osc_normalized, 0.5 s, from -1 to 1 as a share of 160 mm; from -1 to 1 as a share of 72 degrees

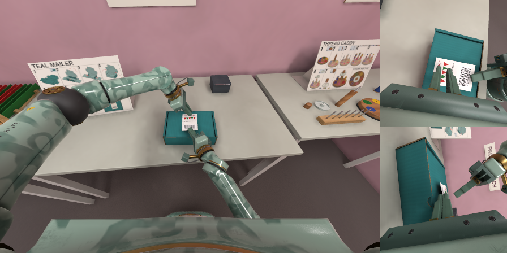R 476 -3 891, 89 42 -17, 15 8 99, 0. L 567 3 921, 1 -49 -87, -100 0 -1, 13. Base. Head 0 53. Camera 137 0 1375, 60 0 -80, 0 -100 0

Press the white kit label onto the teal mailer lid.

[0.000, 0.000, 0.000, 0.000, 0.000, 0.000, 1.00, 0.004, 0.005, -0.208, 0.000, 0.000, 0.000, 0.76, 0.000, 0.000, 0.000, 0.000, 0.000]
